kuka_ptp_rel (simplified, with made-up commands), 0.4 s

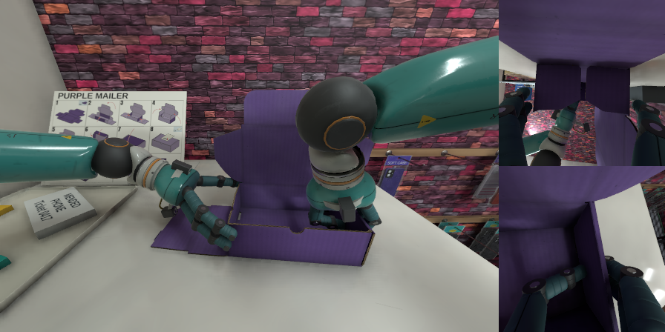R joints 81 41 -84 108 -125 97 2, 454 -150 26, 32 -36 -88, -15 -93 33, 0, tips 0 -1 135, 12 16 147, -12 16 147. L joints 55 53 -63 87 -38 45 1, 462 50 57, -1 -92 -38, 100 -2 0, 126, tips 0 82 141, 12 -81 143, -12 -81 143. Torso joints 480. Base. Camera 198 7 251, 92 6 -39, 7 -100 0

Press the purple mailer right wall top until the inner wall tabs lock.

R: PTP_REL {A1 -0.50, A2 -0.12, A3 -0.34, A4 -0.41, A5 -0.62, A6 -0.52, A7 -0.03}
L: PTP_REL {A1 -0.74, A2 1.97, A3 1.19, A4 -0.10, A5 1.00, A6 2.13, A7 -0.96}
